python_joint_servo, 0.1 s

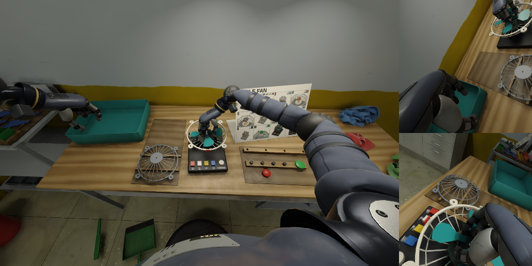R joints 67 40 -74 77 112 -72 -47, 522 -139 133, -30 6 -95, 15 99 1, 21, tips 15 21 124, 15 70 125, 6 43 73, -10 40 66, -21 39 59. L joints 81 70 -68 105 95 -67 -15, 531 298 304, 6 6 -100, -68 74 0, 26, tips 15 -19 124, 15 -76 125, 6 -44 74, -10 -40 66, -21 -39 60. Torso joints 741. Camera 125 -16 647, 62 -13 -77, -21 -98 0
right.servo_j([1.161, 0.692, -1.300, 1.348, 1.956, -1.261, -0.824])
right.gripper.move(0.021)
right.move_thumb(0.015, 0.021, 0.124)
right.move_index(0.015, 0.070, 0.125)
right.move_middle(0.006, 0.043, 0.073)
right.move_ring(-0.010, 0.040, 0.066)
right.move_little(-0.021, 0.039, 0.059)
left.servo_j([1.406, 1.223, -1.186, 1.837, 1.650, -1.161, -0.256])
left.gripper.move(0.026)
left.move_thumb(0.015, -0.019, 0.124)
left.move_index(0.015, -0.076, 0.125)
left.move_middle(0.006, -0.044, 0.074)
left.move_ring(-0.010, -0.040, 0.066)
left.move_little(-0.021, -0.039, 0.060)
torso.move(0.741)

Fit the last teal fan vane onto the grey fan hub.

right.servo_j([1.176, 0.698, -1.293, 1.363, 1.958, -1.274, -0.805])
right.gripper.move(0.018)
right.move_thumb(0.015, 0.023, 0.124)
right.move_middle(0.006, 0.044, 0.073)
right.move_little(-0.022, 0.040, 0.059)
left.move_ring(-0.010, -0.041, 0.066)
